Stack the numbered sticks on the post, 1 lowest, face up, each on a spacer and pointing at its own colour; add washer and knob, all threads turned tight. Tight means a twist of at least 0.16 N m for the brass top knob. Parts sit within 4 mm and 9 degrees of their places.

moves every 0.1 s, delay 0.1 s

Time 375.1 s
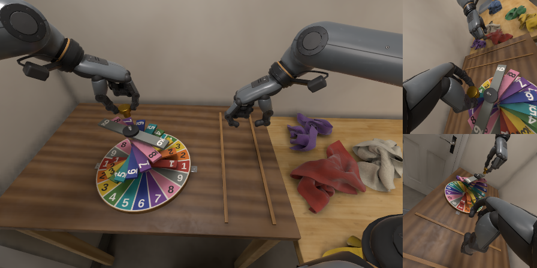C545 R533582340501599487401503512024t517519607i526574609m506544575r487541566e619531283 L454569343501600500414501449014t516474623i525433624m506455564r486458556e387521256

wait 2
L502501493
L504502486
L505501484t503488497
L504501486
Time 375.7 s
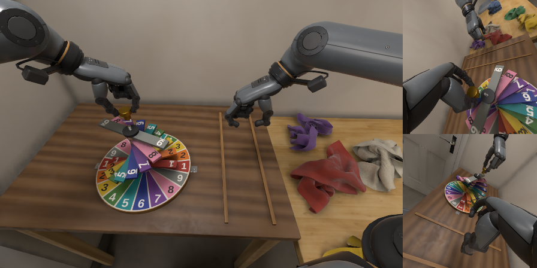C545 R533582340501599487401503512024t517519607i526574609m506544575r487541566e619531283 L455570339501600500414501449014t516474623i525433624m506455564r486458556e386521253

L502503492
L501506498
L500506500
L500505500500501499500
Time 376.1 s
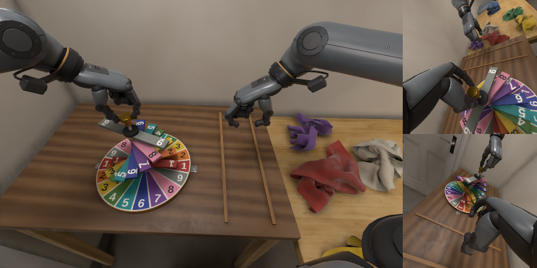C545 R533582340501599487401503512024t517519607i526574609m506544575r487541566e619531283 L456572337500600500414501449014t517474623i525433625m506455564r486458556e385521252

hold
L500500499500500500500
hold
hold
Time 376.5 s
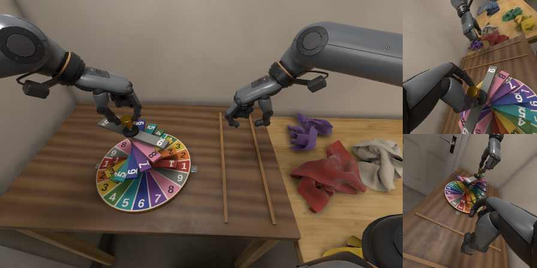C545 R533582340501599487401503512024t517519607i526574609m506544575r487541566e619531283 L456573337501600500414501449014t517474623i525433625m506455564r486458556e385522251

L500501500
L500503500
L500504500
L500503500
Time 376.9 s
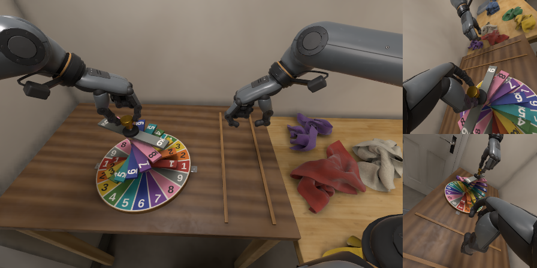C545 R533582340501599487401503512024t517519607i526574609m506544575r487541566e619531283 L456574337501600500414501449014t517474623i525433625m506455564r486458556e385522252

hold
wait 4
L501499499
hold
hold
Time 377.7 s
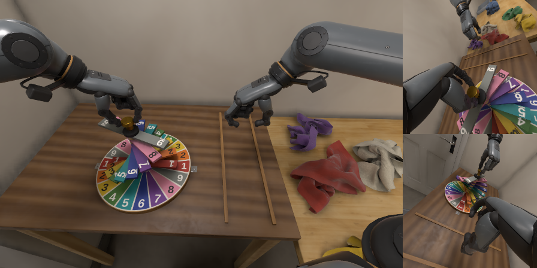C545 R533582340501599487401503512024t517519607i526574609m506544575r487541566e620531283 L456575337501600500414501449014t517474623i525433625m506455564r486458556e385522252

Lt501494499i499506499
L501499499500499500500t500499500i500500501
L500499499t500501500i500499500
L498500499500500501500t500501500i500498500
L495501498500501501500t500502500i500498499
L493501496t500503500i500498500
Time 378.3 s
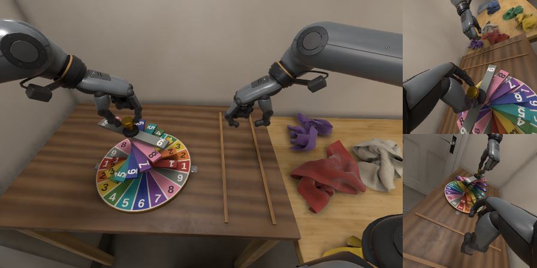C545 R533582340501599487401503512024t517519607i526574609m506544575r487541566e619531283 L455574337500600500414500449016t516476623i526430625m506455564r486458556e385522251

L493500489i500500499
L493500482t501502500
L487501483e496496480
L481500489i499508499e497497483
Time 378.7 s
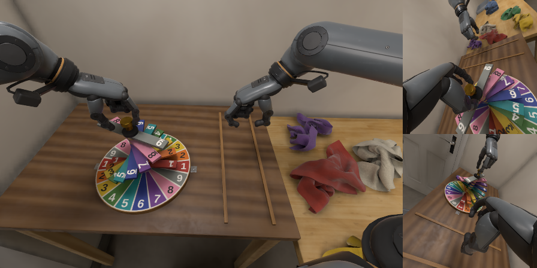C545 R533582340501599487401503512024t517519607i526574609m506544575r487541566e619531283 L452575331500600500414500449023t517478623i526422625m506455564r486458556e383522244

R498500500 L478500501i499510499e497502491
L479501513i499511499
L487501523
R500501503 L500503524
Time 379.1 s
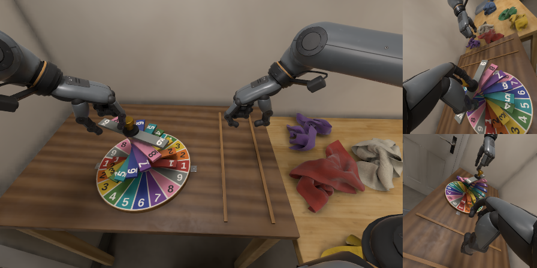C545 R533582340501599487401503512024t517519607i526574609m506544575r487541566e619532284 L445574333500600501413501450018t517479623i525433624m506455564r486458556e383523245

L512502517i500498500
L520500508i501495501
L523500497i501491502
L523500486i501486503
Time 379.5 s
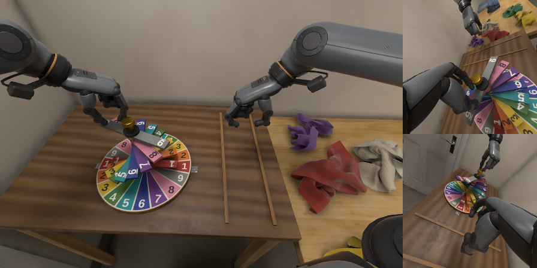C545 R533582340501599487401503512024t517519607i526574609m506544575r487541566e620531283 L448575339500600500414500449014t517479623i525441622m506455564r486458556e385523250

R503499497 L518500476i502483503
R505498495 L512501467i502483503
L498501468
R499497495 L482499483i500503500
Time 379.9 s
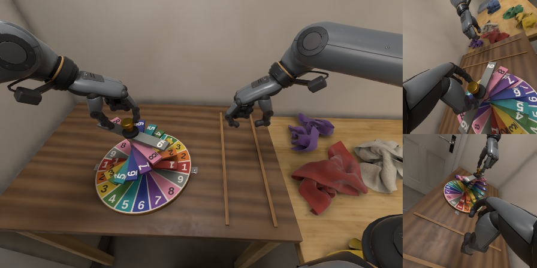C546 R533583339501599486401503512024t517519607i526574609m506544575r487541566e619531281 L453575333500600500414500449025t517479623i527419625m506455564r486458556e383522245

L477502502i500504500
R496502505 L480504515i500506499e501499502
L488503524i500506499
L501503526i500501500
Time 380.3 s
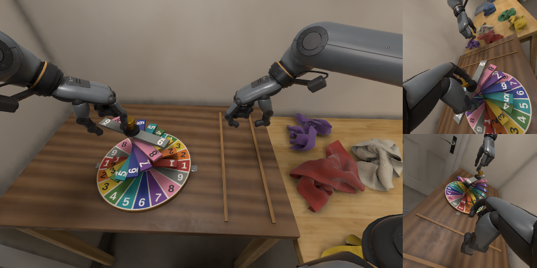C545 R533582340501599487401503512024t517519607i526574609m506544575r487541566e620531284 L446574332501600501413501450021t517479623i526428625m506455564r486458556e383523244

R501501502 L513503520
L520502510i501493502
L523501497i501489502
L523501486i501487502
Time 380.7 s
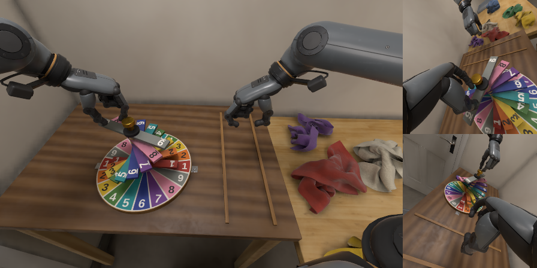C546 R533582339502599487401503512024t517519607i526574609m506544575r487541566e620531283 L449575339500600501414501449017t517479623i525436623m506455564r486458556e385522250

R503499498 L518501476i501487502
L508501468i501494501
L491499478i500502500
R497499499 L480501490i500504500
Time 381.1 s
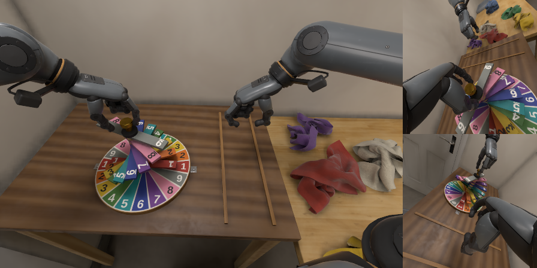C545 R533582340501599487401503512024t517519607i526574609m506544575r487541566e618531284 L452575331500600501414500449024t517479623i526421626m506455564r486458556e382522245

L478503504i500506499m500501503r500501502
L482502514i499509499
L488501524i499508499r500501502e504498514
L500502526i500501500
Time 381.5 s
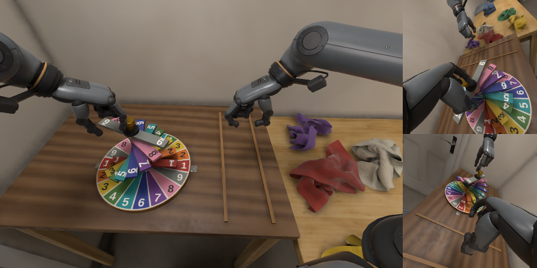C545 R533582340501599487401503512024t517519607i526574609m506544575r487541566e619531284 L446575331500600501413501450020t517479623i526430624m506456566r487458558e382523244

L512503520
L520502511i501494501
L523501498i501490502
L524501489i501486503
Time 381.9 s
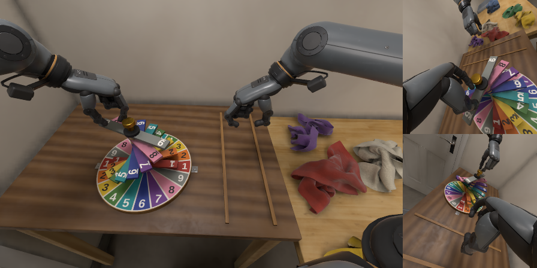C545 R533582340502599487401503512024t517519607i526574609m506544575r487541566e620531283 L448575339501600500414501449015t517479623i525440622m506456567r487459559e385522249

R503499498 L524501487i502485503
L520501487i501489502
Li500497500
Lt500501500i500503500m500500504r500501504
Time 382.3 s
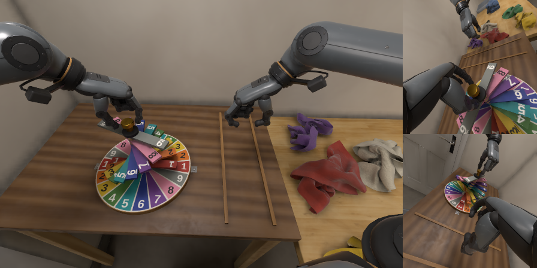C545 R533582340501599487401503512024t517519607i526574609m506544575r487541566e619531284 L455575337500600500414500449023t517479623i526423626m506456567r487459559e384522252

R497501502 Li500505499m500500506r500501506
R498501502 Lm500500506
Lm500500504r500500504
Lm500500503
